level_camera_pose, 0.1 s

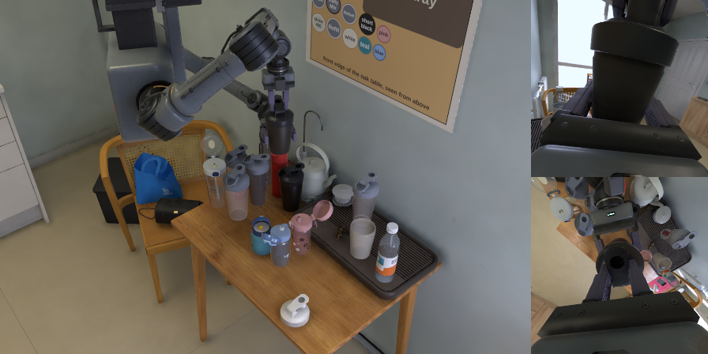R 24 896 1499, 1 100 0, 99 -1 14, 33. L 29 1003 1476, 16 -18 -97, -99 -2 -16, 82. Base. Camera 1410, -1 62 78, 100 2 0
R506724625501600500599499514033 L507751619516482403401498484082 B500500500

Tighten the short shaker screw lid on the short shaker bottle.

R507724625500600499596500472023 L508751619523482404403500477072
